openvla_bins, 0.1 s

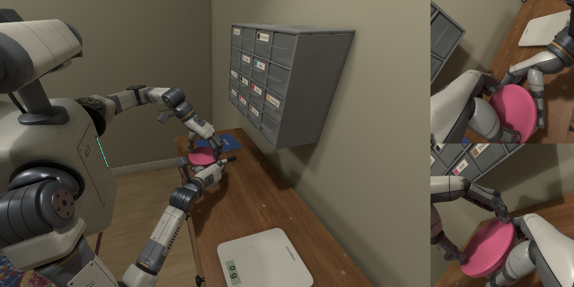R -38 75 751, -24 -23 94, 96 -20 20, 88, tips 10 -7 124, 20 96 125, 2 94 126, -14 91 122, -27 91 109. L -41 34 728, 4 83 56, -93 -18 33, 81, tips 16 2 124, 21 -94 125, 4 -93 124, -13 -95 122, -27 -92 108. Camera 592, 0 -84 -55

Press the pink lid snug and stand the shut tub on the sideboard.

128 127 127 129 128 128 192 128 130 128 128 128 128 128 128 128 128 128 128 128 128 128 128 130 130 128 128 128 214 128 128 128 128 128 128 128 128 128 128 128 128 128 128 128
